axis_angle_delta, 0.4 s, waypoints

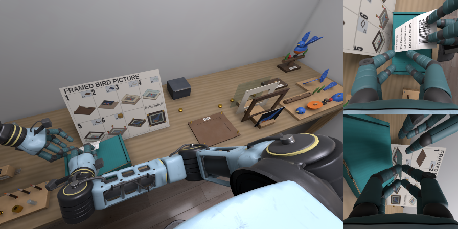R 487 60 173, 86 -10 -50, 50 -5 87, 0, tips 19 -4 131, 19 9 131, -19 8 131, -19 -6 130. L 560 118 165, -4 -50 -86, -99 11 -2, 22, tips 19 19 131, 19 -19 131, -19 -19 131, -19 19 131. Base. Head -34 49. Camera 119 -43 658, 54 -37 -75, -56 -83 0

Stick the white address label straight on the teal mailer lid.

right position: -0.1 0.0 -1.4; thumb: 0.0 0.4 -0.2; index: 0.0 -0.6 -0.3; middle: 0.0 -0.4 -0.2; ring: 0.0 0.2 -0.1
left position: 0.0 -0.3 -0.1; gripper: 2.2; thumb: 0.0 0.0 0.0; index: 0.0 0.0 0.0; middle: 0.0 0.0 0.0; ring: 0.0 0.0 0.1
base: 0.0 0.0 0.0
